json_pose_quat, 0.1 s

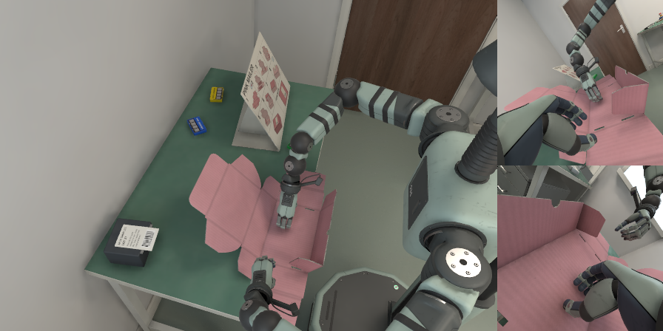R 427 -43 796, -1 -5 -100, 0 100 -5, 26, tips 13 20 104, 18 59 105, 3 59 105, -10 59 103. L 429 187 874, -16 -42 -89, -36 87 -35, 26, tips 13 -20 104, 18 -59 106, 3 -59 105, -11 -59 102. Base. Camera 369 614 1830, 19 -62 -76, -96 -28 0
{"right": {"position": [0.427, -0.043, 0.796], "rotation": [0.003, -0.002, -1.000, 0.025], "gripper": 0.026, "thumb": [0.013, 0.020, 0.104], "index": [0.018, 0.059, 0.105], "middle": [0.003, 0.059, 0.105], "ring": [-0.010, 0.059, 0.103]}, "left": {"position": [0.429, 0.187, 0.874], "rotation": [0.119, 0.163, -0.958, 0.201], "gripper": 0.026, "thumb": [0.013, -0.020, 0.104], "index": [0.018, -0.059, 0.106], "middle": [0.003, -0.059, 0.105], "ring": [-0.011, -0.059, 0.102]}, "base": [0.000, 0.000, 0.000]}

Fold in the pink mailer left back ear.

{"right": {"position": [0.427, -0.049, 0.785], "rotation": [0.003, -0.004, -0.999, 0.037], "gripper": 0.027, "index": [0.017, 0.060, 0.106], "middle": [0.003, 0.060, 0.105], "ring": [-0.010, 0.059, 0.102]}, "left": {"position": [0.451, 0.200, 0.864], "rotation": [0.153, 0.261, -0.925, 0.229], "middle": [0.003, -0.059, 0.106], "ring": [-0.010, -0.060, 0.103]}}
